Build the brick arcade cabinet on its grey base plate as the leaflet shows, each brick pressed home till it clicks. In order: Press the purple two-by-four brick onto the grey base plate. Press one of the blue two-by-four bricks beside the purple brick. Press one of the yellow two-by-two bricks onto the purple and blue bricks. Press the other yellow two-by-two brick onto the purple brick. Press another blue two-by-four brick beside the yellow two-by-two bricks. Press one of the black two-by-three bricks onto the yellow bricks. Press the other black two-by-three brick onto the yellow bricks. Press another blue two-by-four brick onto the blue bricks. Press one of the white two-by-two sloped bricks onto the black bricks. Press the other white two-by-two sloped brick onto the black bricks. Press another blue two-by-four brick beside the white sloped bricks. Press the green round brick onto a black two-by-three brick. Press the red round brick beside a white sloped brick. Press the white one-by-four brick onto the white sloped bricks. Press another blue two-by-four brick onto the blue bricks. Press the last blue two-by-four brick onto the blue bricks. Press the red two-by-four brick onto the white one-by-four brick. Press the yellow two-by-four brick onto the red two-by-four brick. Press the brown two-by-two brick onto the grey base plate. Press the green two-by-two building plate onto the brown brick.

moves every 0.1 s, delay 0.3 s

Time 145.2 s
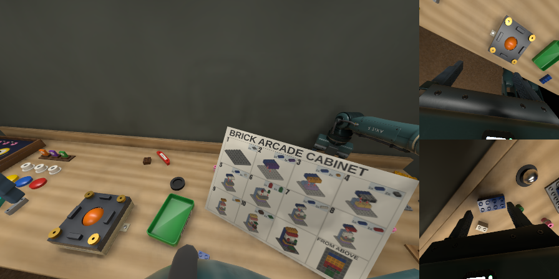C537 R624617363500600500578500437076e618542291 L391566286500600500599500515110e366537220

R502515500
R500508500
R499502500
hold
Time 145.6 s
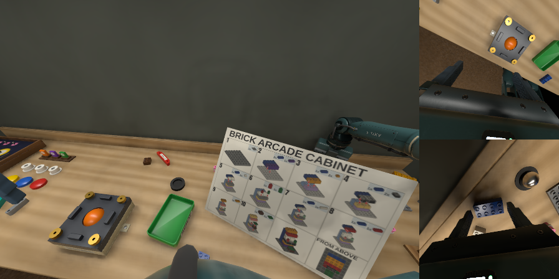C537 R626622362500600500578500437076e617544292 L391566286500600500599500515110e366538220

R500500500500500500476
hold
hold
hold
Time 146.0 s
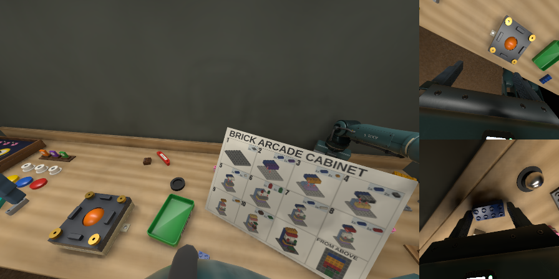C537 R626624362500600500578500437076e617545292 L391566286500600500599500515110e366538220

hold
hold
hold
hold
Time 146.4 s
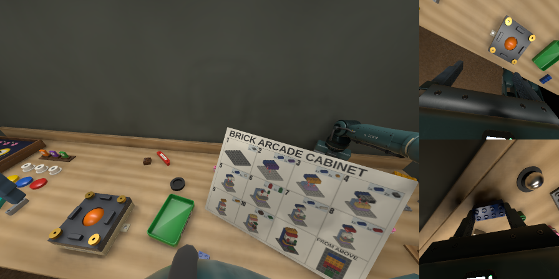C537 R626624362500600500578500437062e617545292 L391566286500600500599500515110e366538220

R501482500500503500500
R502464498500508500500
R509453491500518500500
R517455482499526500500
R527464473499530500500
R534476466500531500500
